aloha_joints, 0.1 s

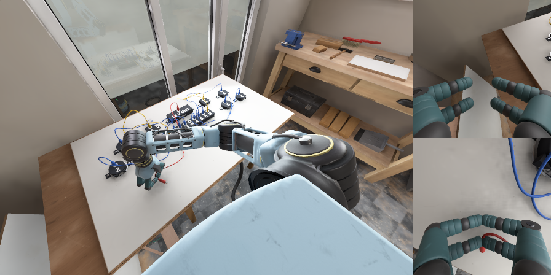R joints 49 20 -67 98 57 -97 125, 413 -19 34, -4 7 -100, 52 -85 -9, 0, tips 19 -5 109, 19 5 109, -19 6 106, -19 -7 107. L joints -27 43 33 136 46 -65 86, 459 394 181, 78 0 -62, -18 -96 -23, 26, tips 19 21 109, 19 -21 109, -19 -21 109, -19 21 109. Torso joints 694. Base. Head -40 52. Camera 110 -47 587, 47 -40 -79, -64 -77 0
[-0.472, 0.751, 0.578, 2.366, 0.798, -1.136, 1.504, 0.23, 0.019, 0.021, 0.109, 0.019, -0.021, 0.109, -0.019, -0.021, 0.109, -0.019, 0.021, 0.109, 0.863, 0.345, -1.167, 1.705, 0.993, -1.696, 2.188, 0.00, 0.019, -0.005, 0.109, 0.019, 0.005, 0.109, -0.019, 0.006, 0.106, -0.019, -0.007, 0.107, 0.694, 0.000, 0.000, 0.000, -0.697, 0.909]

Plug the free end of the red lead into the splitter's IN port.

[-0.472, 0.751, 0.578, 2.366, 0.797, -1.136, 1.504, 0.23, 0.019, 0.021, 0.109, 0.019, -0.020, 0.109, -0.019, -0.021, 0.109, -0.019, 0.020, 0.109, 0.883, 0.344, -1.144, 1.730, 1.017, -1.739, 2.203, 0.00, 0.019, -0.001, 0.107, 0.019, 0.001, 0.106, -0.019, 0.006, 0.107, -0.019, -0.006, 0.106, 0.694, 0.000, 0.000, 0.000, -0.696, 0.909]
